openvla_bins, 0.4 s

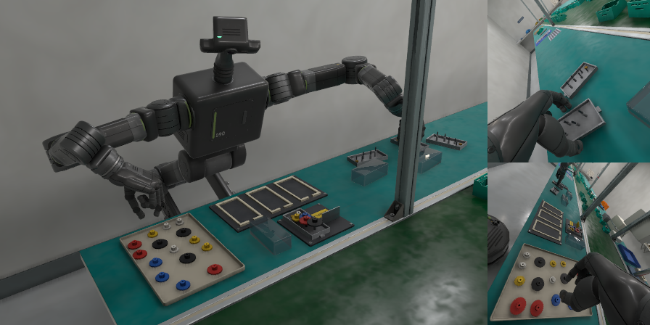R -219 115 1048, 7 90 42, 98 -14 14, 9, tips 15 30 124, 15 64 126, 6 44 74, -10 40 66, -22 39 59. L 572 -79 1566, 7 90 43, -88 26 -40, 66, tips 15 -7 125, 24 -88 125, 6 -87 125, -10 -41 66, -22 -39 59. Base. Camera 661, -7 -90 -43

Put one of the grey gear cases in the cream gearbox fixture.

128 128 128 128 128 128 24 128 128 128 128 128 128 128 128 128 128 128 128 128 128 128 128 129 128 128 128 128 133 128 120 128 128 136 128 128 136 128 128 128 128 128 128 128 128 128 128
